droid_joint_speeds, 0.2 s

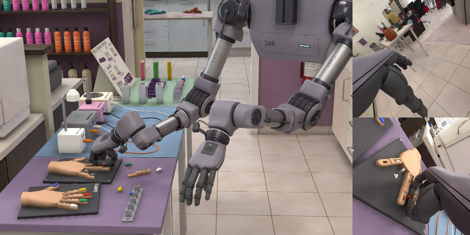R joints 12 15 73 -31 -81 60, 451 -519 15, -26 -22 -94, 44 -90 9, 0, tips 15 35 108, 22 55 109, 5 44 69, -12 41 61, -27 38 56. L joints 33 -17 73 159 63 -168, 675 18 139, 14 -4 -99, -99 -11 -14, 96, tips 15 12 123, 26 -105 124, 5 -106 125, -16 -106 122, -40 -102 103. Torso joints 498. Base. Camera 1730 704 739, -78 -55 -30, -57 82 -2

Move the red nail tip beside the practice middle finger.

[-0.04, -0.01, 0.04, -0.01, -0.01, 0.01, 1.00, 0.000, 0.000, 0.000, 0.000, 0.000, 0.000, 0.000, 0.000, -0.005, 0.000, 0.000, 0.000, 0.000, 0.005, -0.003, 0.00, 0.00, 0.01, 0.00, 0.00, 0.00, 0.00, 0.000, 0.000, 0.000, 0.000, 0.000, 0.000, 0.000, 0.000, 0.000, 0.000, 0.000, 0.000, 0.000, 0.000, 0.000, 0.000, 0.000, 0.000, 0.00]
